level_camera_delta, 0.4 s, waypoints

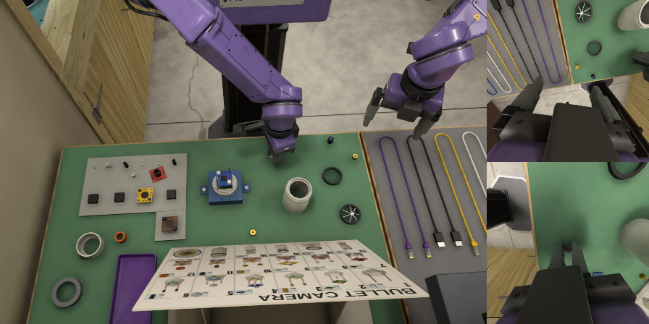R 77 777 428, 0 100 0, 33 0 -94, 18. L 314 622 413, 0 100 0, -94 0 33, 94. Base. Camera 796, 0 89 46, 100 0 0

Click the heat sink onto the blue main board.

R497481498500498500493 L500500500 B500500500
